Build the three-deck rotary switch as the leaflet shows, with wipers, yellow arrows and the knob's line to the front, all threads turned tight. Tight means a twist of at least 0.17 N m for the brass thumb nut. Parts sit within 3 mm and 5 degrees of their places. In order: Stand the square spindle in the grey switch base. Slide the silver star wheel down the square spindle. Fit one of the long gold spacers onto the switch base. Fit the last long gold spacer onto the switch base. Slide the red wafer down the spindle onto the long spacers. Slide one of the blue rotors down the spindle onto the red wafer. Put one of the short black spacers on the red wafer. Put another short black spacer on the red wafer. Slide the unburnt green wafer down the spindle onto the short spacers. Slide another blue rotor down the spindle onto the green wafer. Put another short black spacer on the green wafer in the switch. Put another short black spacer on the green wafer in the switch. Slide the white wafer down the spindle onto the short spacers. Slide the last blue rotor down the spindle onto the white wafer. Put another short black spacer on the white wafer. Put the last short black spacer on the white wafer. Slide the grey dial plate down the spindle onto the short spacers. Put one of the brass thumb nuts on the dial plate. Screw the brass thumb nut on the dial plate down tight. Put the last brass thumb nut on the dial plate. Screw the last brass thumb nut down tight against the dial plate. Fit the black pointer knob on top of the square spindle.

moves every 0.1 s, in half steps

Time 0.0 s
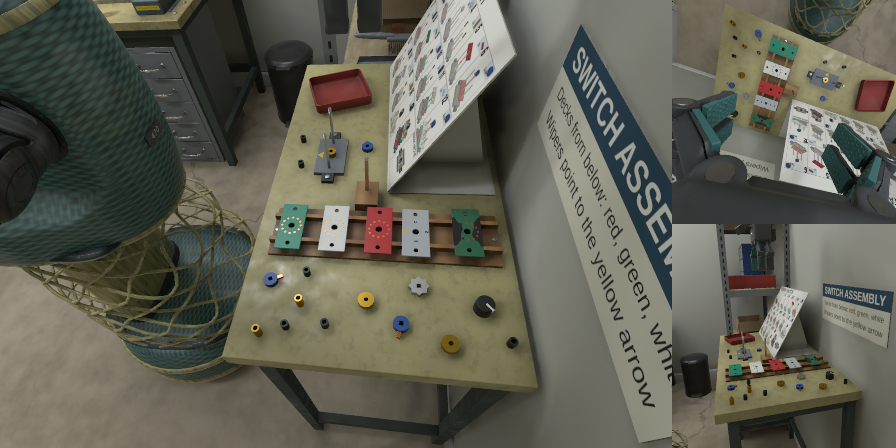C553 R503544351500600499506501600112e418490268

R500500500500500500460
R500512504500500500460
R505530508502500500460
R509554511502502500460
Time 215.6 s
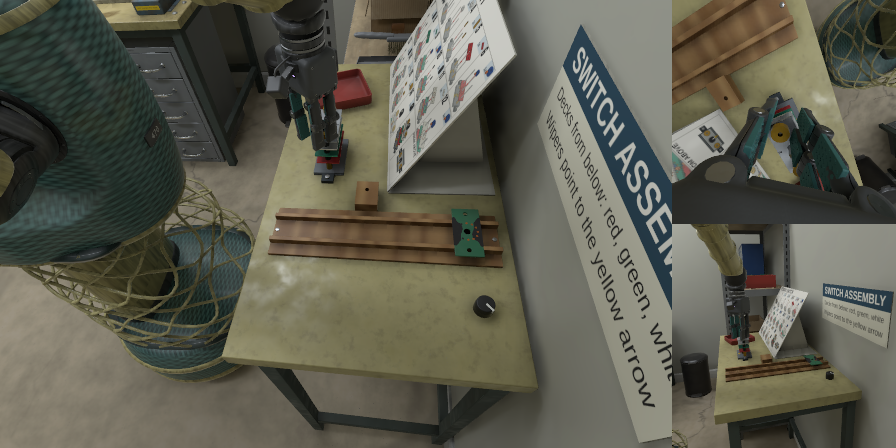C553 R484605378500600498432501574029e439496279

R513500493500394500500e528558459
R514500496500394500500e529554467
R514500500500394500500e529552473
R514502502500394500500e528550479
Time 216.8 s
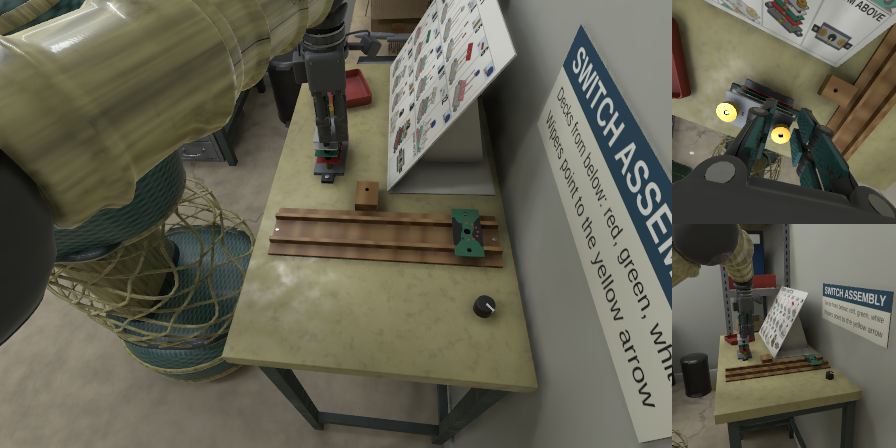C553 R491605381500600499514499401029e457527268

R499500506500456500500
R500500498500508500485
R501500492500562500500e488480497
R501500488500596500500e482470498
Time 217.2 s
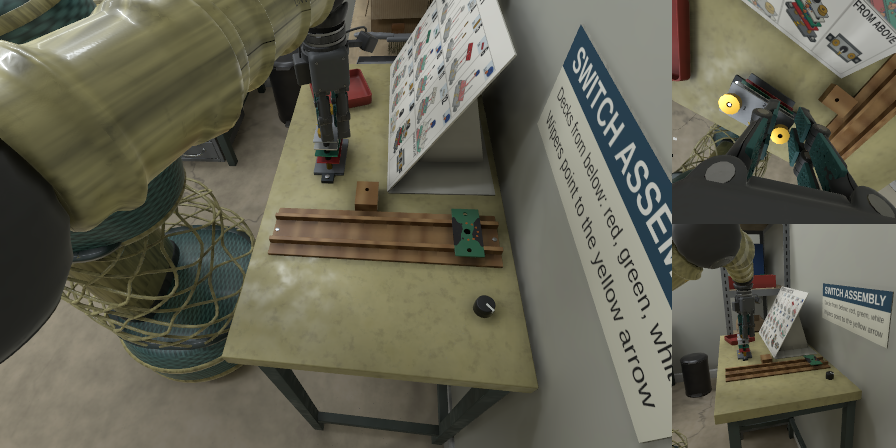C553 R491605381500600499512499401023e457526268

R496500486500606500500e476464499
R494500487500606500500e474462501
R491500489498606500500e474460505
R489500491498606500500e475458507
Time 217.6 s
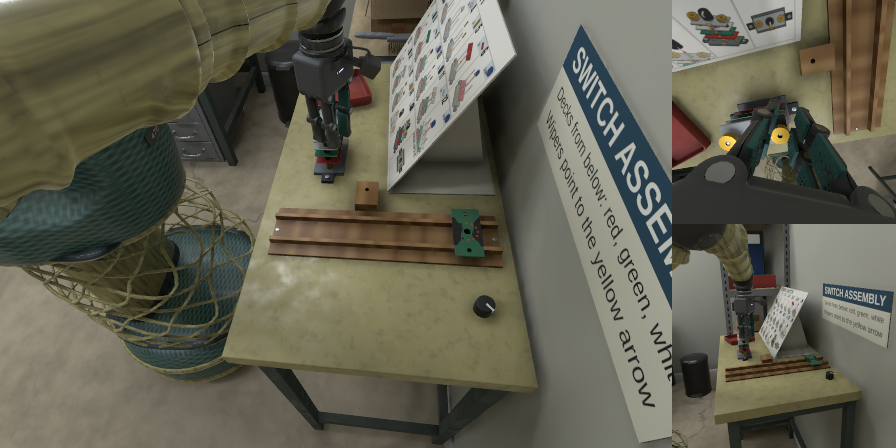C553 R490605378500600499444499417022e451518268

R487500493498606500500e475456511
R486500498498606500500e476454517
R486500500498606500500e474450521
R486500504498606500500e475448527
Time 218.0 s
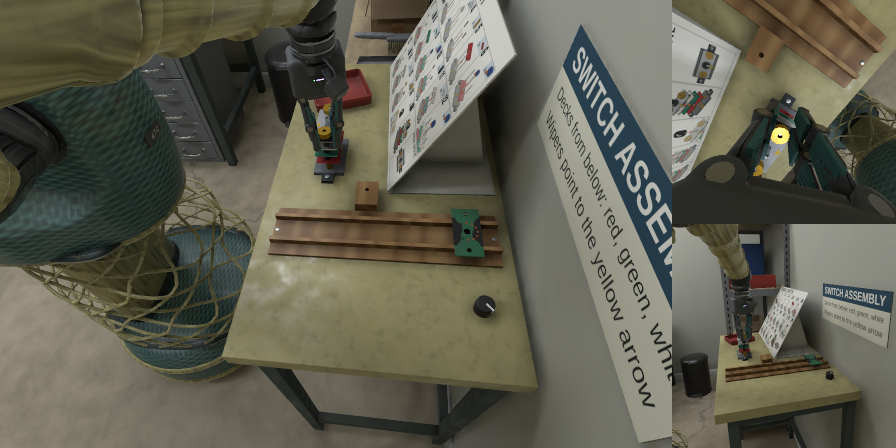C553 R487605376500600499401500483022e445509271

R487500506500606500500e473446531
R487500509500606500500e472444537
R489500513500608500500e473440547
R492500515500610500500e472438555
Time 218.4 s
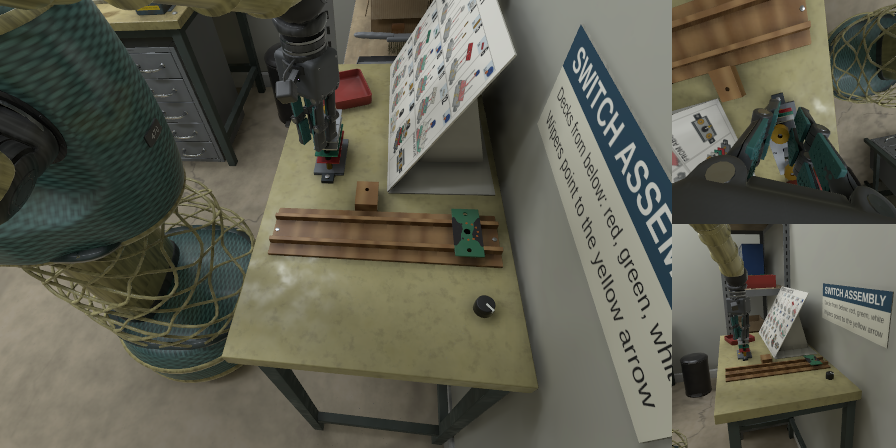C553 R484605377500600499420501560022e439496279

R494500517498610500500e471436564
R496500519498612500500e470436572
R500500520500616498500e465434582
R504500520500616498500e462434591
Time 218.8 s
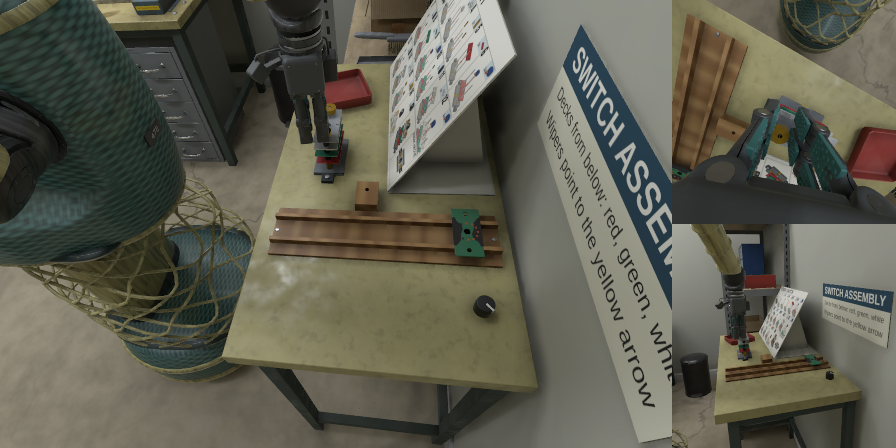C553 R482605380499600499493501600022e432482294

R506500519498606498500e466442590
R505500511498562498500
R502500504500508498510
R500500496502448500507
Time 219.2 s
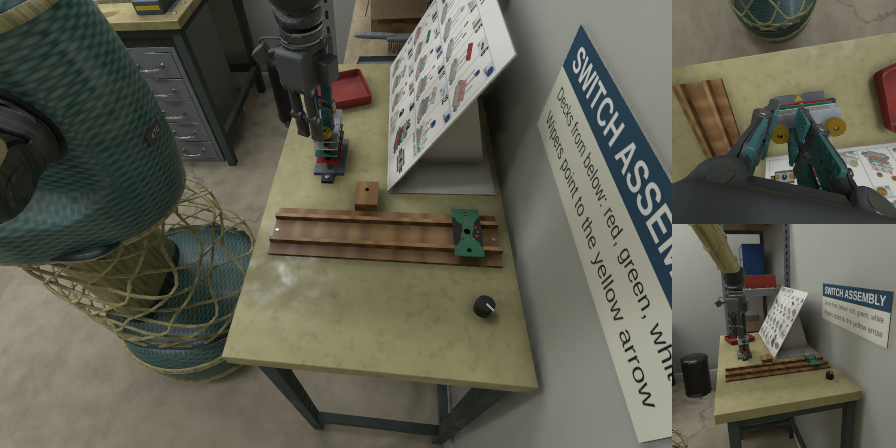C553 R483605382499600498551502586022e427475305

R497500488500402500500e534552422
R498500482500384500500e538566409
R502500482500384500500e537568415
R504500485500386500500e536568428
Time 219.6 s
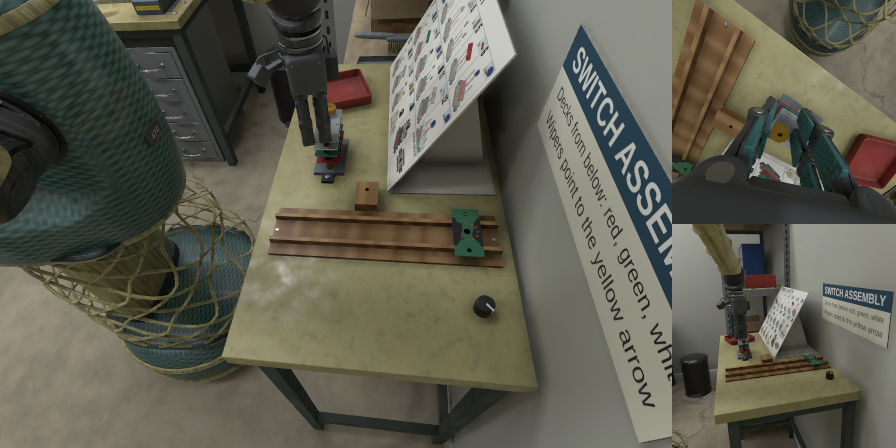C553 R483605380500600499482501598029e435488287

R507502487500388502500e533566438
R511502489500392502500e533562448
R513500493500394500500e529560457
R514500496500394500500e528556463
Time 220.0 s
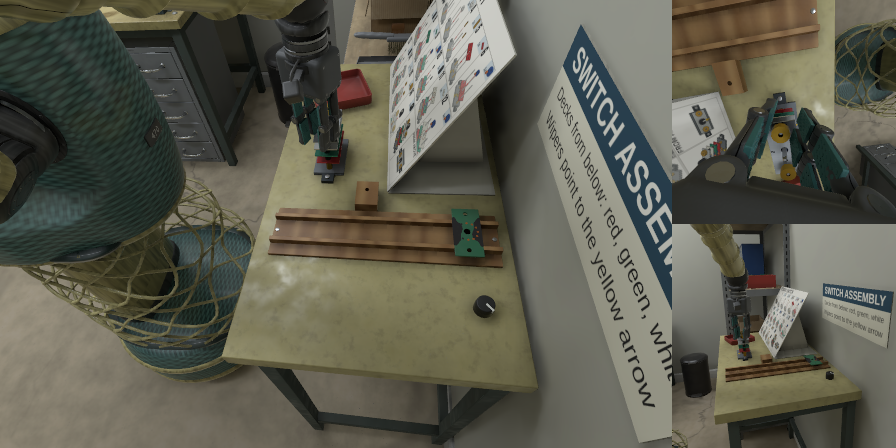C553 R485605377500600499410501543029e442502275

R514500496500394500500e527554469
R516500500500394500500e527550475
R515502504500394502500e528548483
R513502507500394502500e527546487
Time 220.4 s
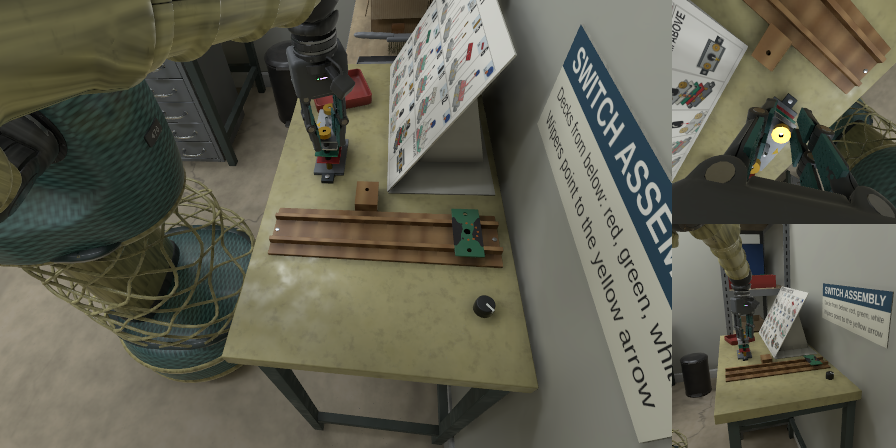C553 R488605376500600499404500474029e448513270

R511500509500394500500e527544489
R509500511500394500500e527542493
R507500513502394500500e524538497
R506500515502394500500e524538497
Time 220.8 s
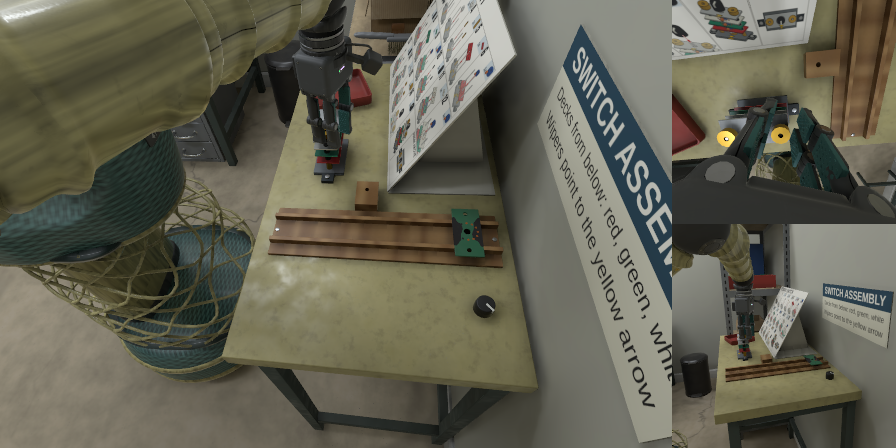C553 R491605378500600498453499412029e454522268

R502500516500394500500e524536501
R500500516500396500500e523534504
R499500510500430500500e514522500
hold
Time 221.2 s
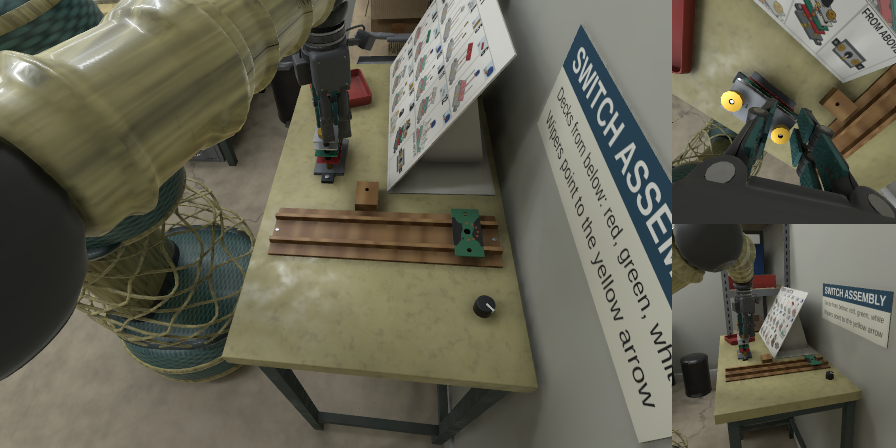C553 R491605382500600499531499405029e458529268

R498500500500496500500
hold
R500500500500504500485
R502500496500538500500
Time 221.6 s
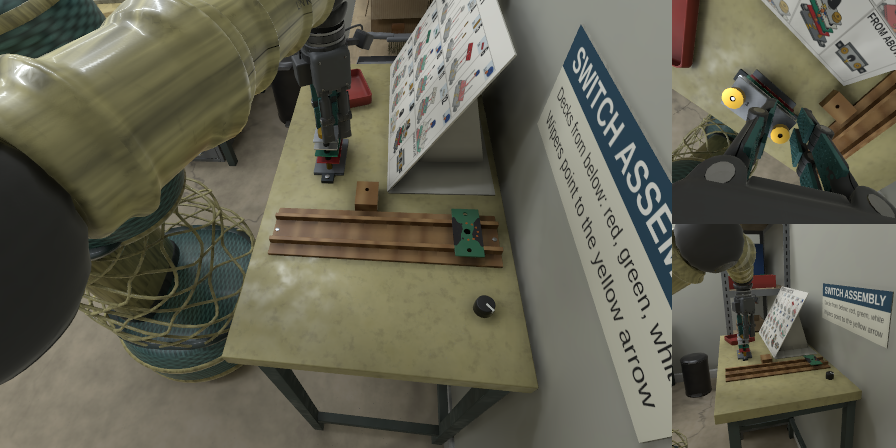C553 R491605382500600499532499405029e458529268

R501500490500578500500e484476498
R499498488500600500500e480470498
R496498486500606500500e476466499
R494500487500606500500e474462501
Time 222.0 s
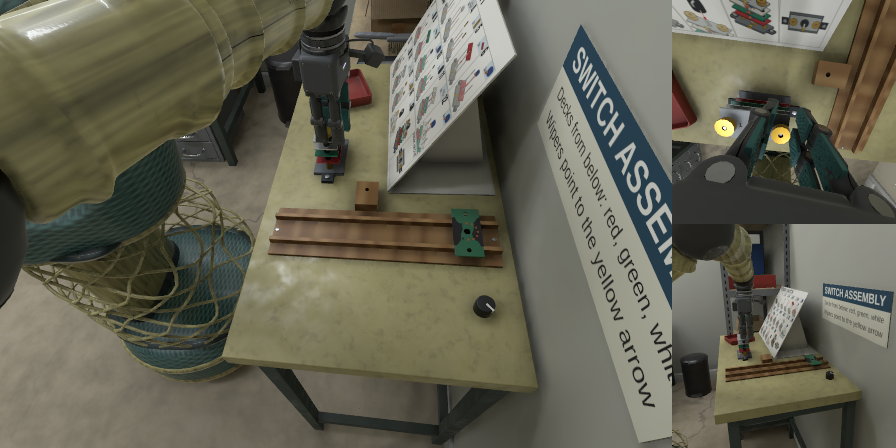C553 R491605379500600499474499404026e454523268

R491500489500606500500e474460505
R489500491498606500500e475458509
R487500493498606500500e475456513
R486500498498606500500e476454517
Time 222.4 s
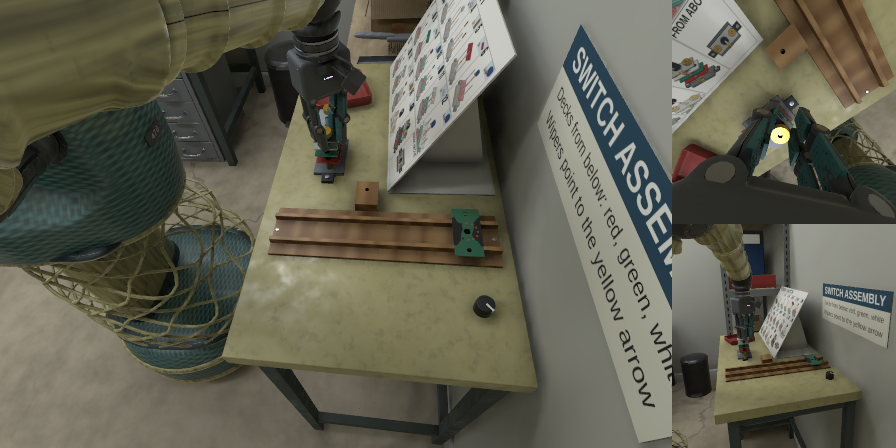C553 R488605376500600499408500462023e448514269

R486500500498606500500e474450523
R486500504498608500500e475448527
R487500506500606500500e473446533
R487500507500606500500e474444537
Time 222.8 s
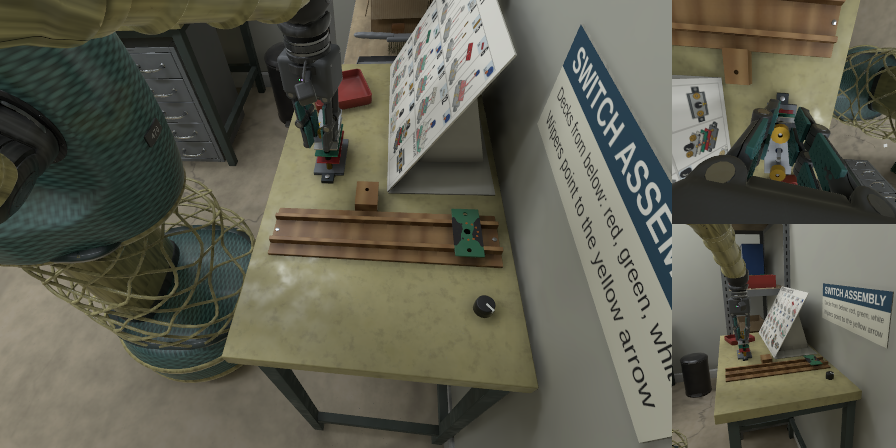C553 R485605376500600499409501541022e442502275

R489500511500608500500e473442545
R492500515498610500500e472438555
R494500517498610500490e471438564
R496500519500614500500e466434572
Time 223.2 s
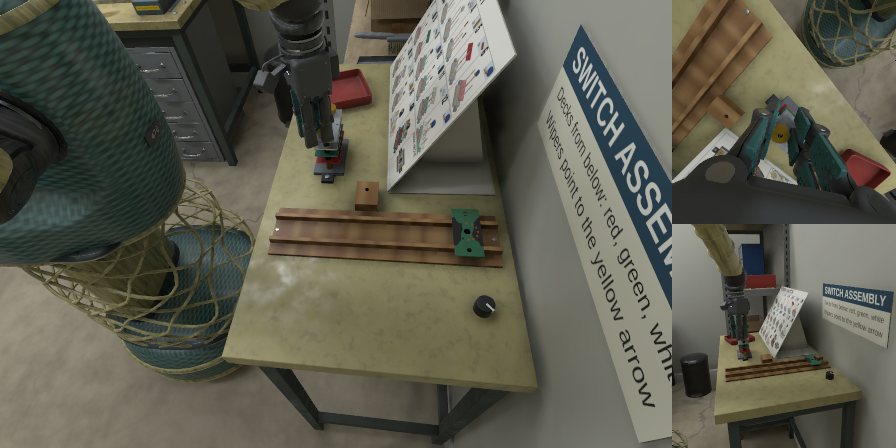C553 R483605379499600499469501595022e436489286

R500500520500616498500e465432582
R502500520498616498500e464436591
R504500516500590498500
R503500510500542500500
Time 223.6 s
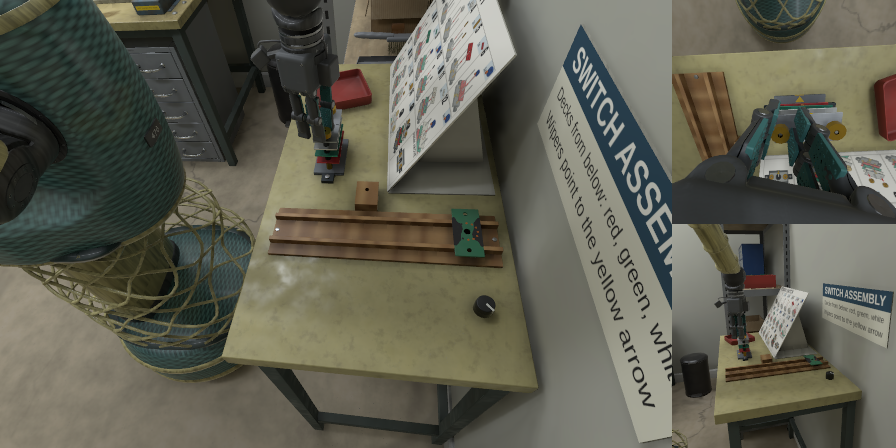C553 R483605382500600499543501590022e428476303

R500500502500482500510
R497500492500426500507e527538439
R496500486500392502500e538562411
R500500482500382502500e538568411
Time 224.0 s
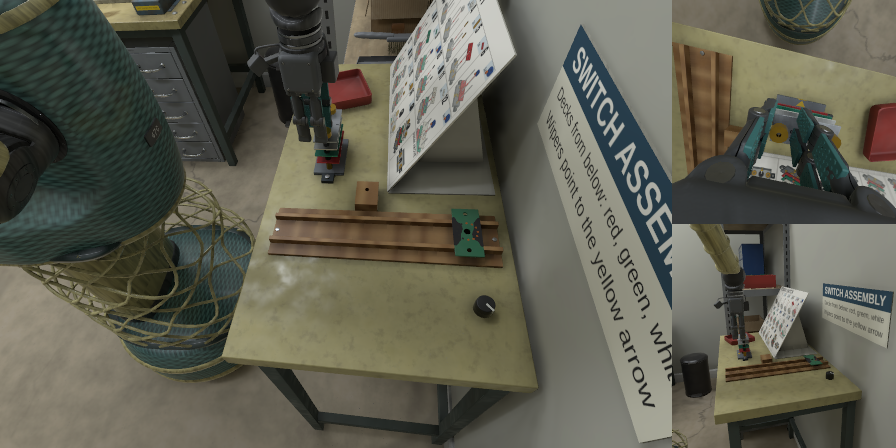C553 R483605381500600498507502600029e433483294

R502500484500384500500e535568420
R505498487500388500500e533566432
R509500487500390502500e532564442
R513500489500392502500e531562450
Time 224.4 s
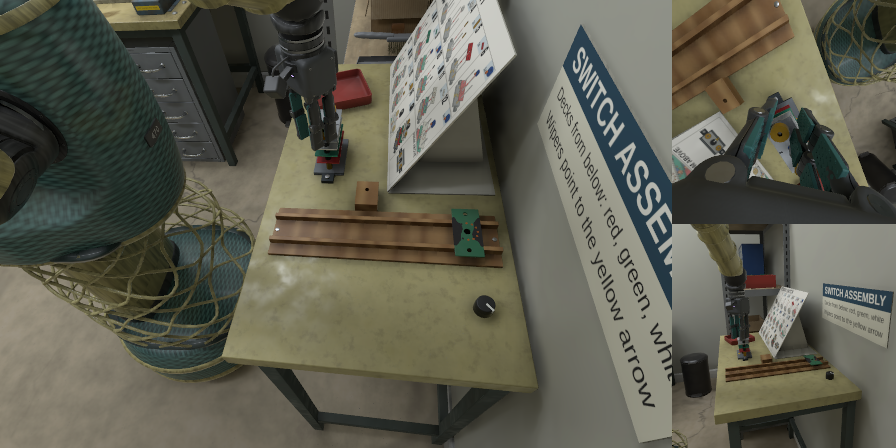C553 R484605378500600499436501577029e440497278

R513500494500392500500e528558461
R514500498500392500500e527554469
R514500498500394500500e527552473
R514502500500396502500e528550479
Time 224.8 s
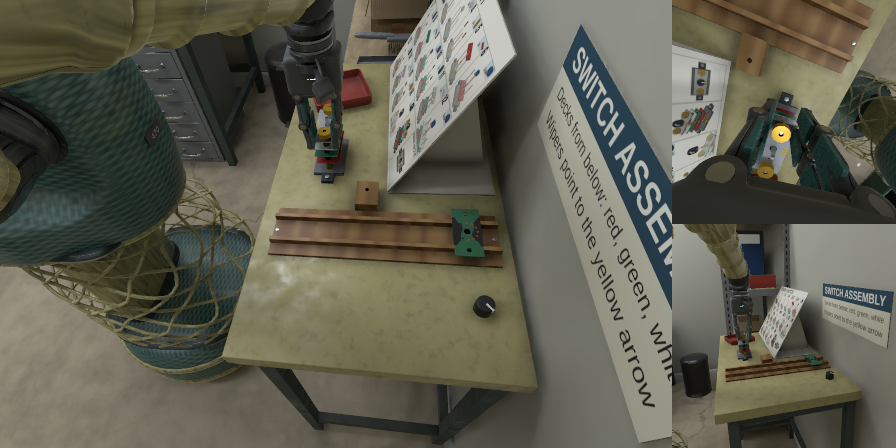C553 R487605376500600499400500495029e446510271

R515502504500394502500e529548485
R513500509500394500500e527544489
R511500511502394500500e525540493
R507500513502394500500e526542495
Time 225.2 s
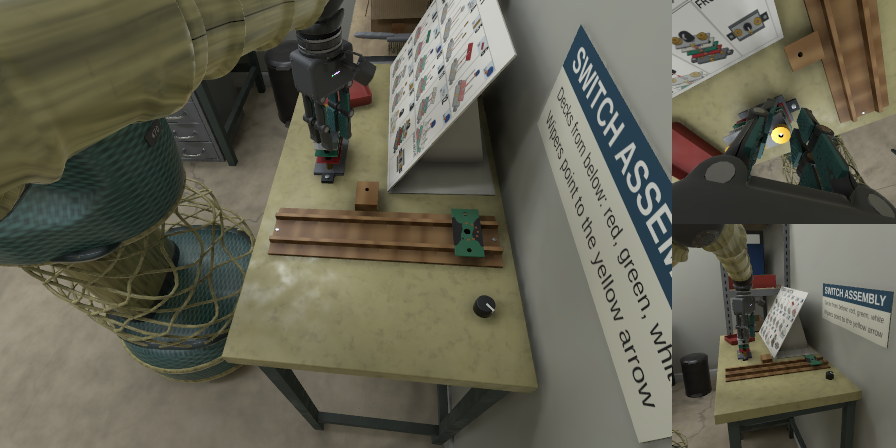C553 R490605378500600499435499424029e452519268

R507500513500394500500e524538497
R504500516500394500500e524536501
R500500516500396500500e525536503
R499500512500408500500e518528502
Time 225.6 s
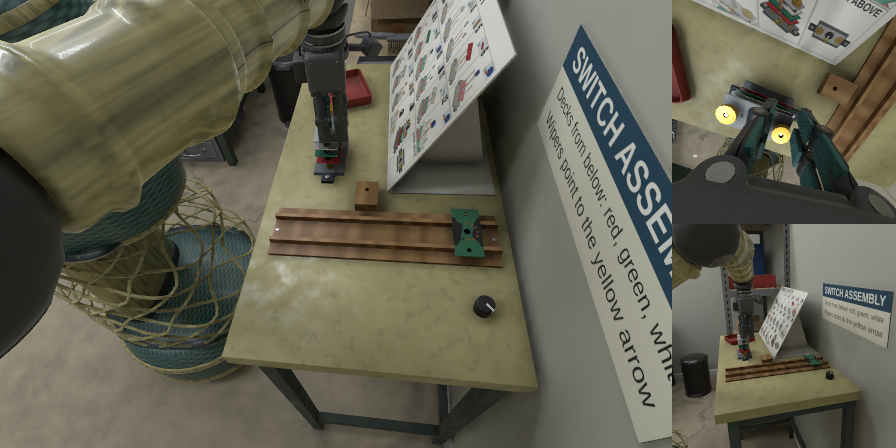C553 R491605381500600498509498400029e457528268

R499500508500446500500e510516501
R500500502500498500485
R501500492500554500500
R500500486500590500500e479472496
